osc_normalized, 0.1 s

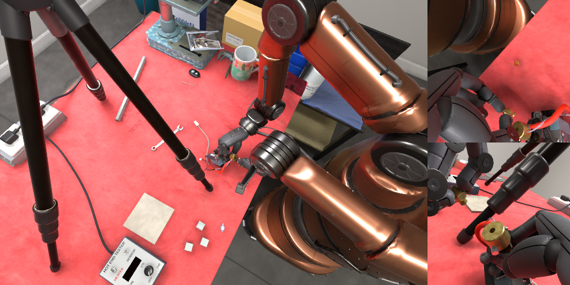R 121 -476 814, 58 19 -79, 61 -74 28, 0, tips 12 45 100, 18 34 102, 4 30 98, -8 37 47. L 125 -430 876, -10 -66 -75, 25 -74 62, 1, tips 15 -28 91, 16 -46 92, 6 -38 54, -8 -36 48. Camera 358 -435 1466, -38 -15 -91, -49 87 6

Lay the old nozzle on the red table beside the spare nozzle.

[0.000, 0.000, 0.000, 0.000, 0.000, 0.000, 1.00, 0.000, 0.000, 0.000, 0.000, 0.000, 0.000, 0.000, 0.000, 0.000, 0.000, 0.000, 0.000, 0.034, 0.023, 0.002, 0.028, -0.164, -0.193, 0.99, 0.000, 0.000, 0.000, 0.000, 0.000, 0.000, 0.000, 0.000, 0.000, 0.000, 0.000, 0.000]
